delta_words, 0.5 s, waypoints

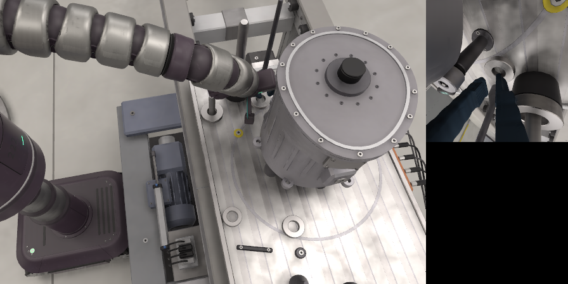R 150 867 571, 32 85 42, -93 38 -5, 20. Camera 906, 0 91 42, 100 0 0

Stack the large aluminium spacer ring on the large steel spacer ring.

R right 1 down 13 away 4 tipaway 0
